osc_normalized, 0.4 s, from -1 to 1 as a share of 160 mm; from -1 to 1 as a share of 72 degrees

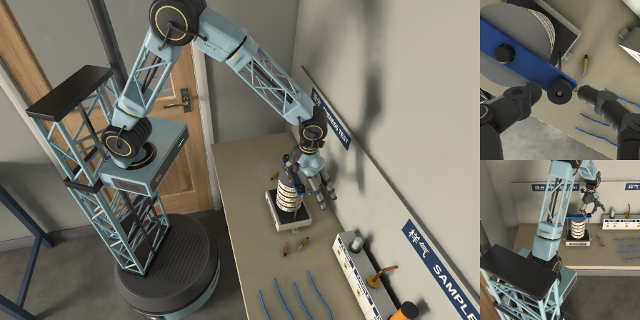R 692 52 265, 0 0 -100, 88 -47 0, 42, tips 0 -34 175, 30 112 167, 0 32 178, -30 110 169. Base. Camera 689 -664 1093, -21 67 -71, 96 28 -2

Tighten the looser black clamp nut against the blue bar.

[0.000, 0.000, 0.000, 0.000, 0.000, 0.000, 0.23, 0.000, -0.011, -0.002, 0.000, 0.045, -0.041, 0.000, 0.016, -0.001, 0.000, 0.042, -0.036, 0.000, 0.000, 0.000]
